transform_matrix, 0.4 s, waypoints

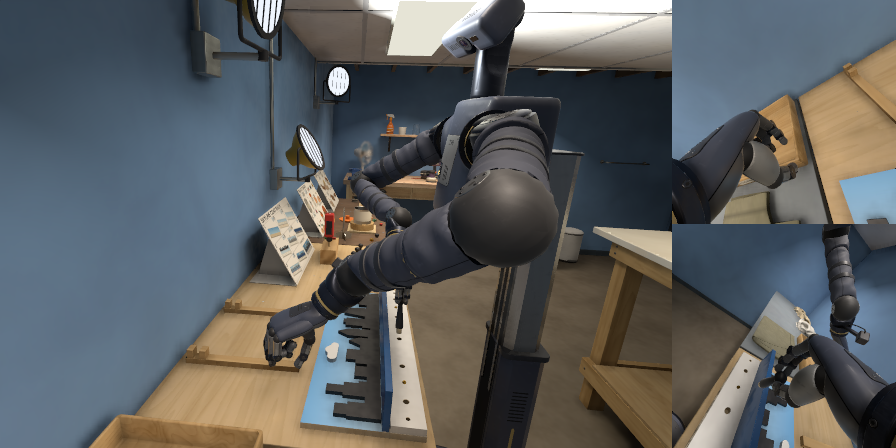R 211 95 220, 1 34 -94, 5 94 34, 14, tips 15 31 124, 24 59 125, 6 61 125, -10 43 56, -22 42 51. L 443 317 183, 11 2 -99, -98 -18 -11, 19, tips 15 -23 124, 16 -70 125, 6 -43 74, -10 -40 66, -22 -39 60. Base. Camera 310 877 614, 8 -96 -27, -100 -9 4
right matrix: -0.999 0.053 0.015 0.211 0.055 0.941 0.335 0.095 0.004 0.335 -0.942 0.220; gripper: 0.014; thumb: 0.015 0.031 0.124; index: 0.024 0.059 0.125; middle: 0.006 0.061 0.125; ring: -0.010 0.043 0.056; little: -0.022 0.042 0.051
left matrix: 0.179 -0.978 0.111 0.443 -0.984 -0.178 0.019 0.317 0.001 -0.113 -0.994 0.183; gripper: 0.019; thumb: 0.015 -0.023 0.124; index: 0.016 -0.070 0.125; middle: 0.006 -0.043 0.074; ring: -0.010 -0.040 0.066; little: -0.022 -0.039 0.060
base: 0.000 0.000 0.000

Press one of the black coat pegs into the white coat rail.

right matrix: -1.000 0.012 -0.003 0.200 0.012 0.998 0.062 0.212 0.003 0.062 -0.998 0.159; gripper: 0.000; thumb: 0.017 0.048 0.119; index: 0.022 0.050 0.122; middle: 0.005 0.053 0.122; little: -0.021 0.042 0.051
left matrix: 0.179 -0.978 0.112 0.443 -0.984 -0.178 0.018 0.318 0.002 -0.113 -0.994 0.183; thumb: 0.015 -0.022 0.124; index: 0.015 -0.070 0.125; ring: -0.010 -0.040 0.065; little: -0.021 -0.039 0.060
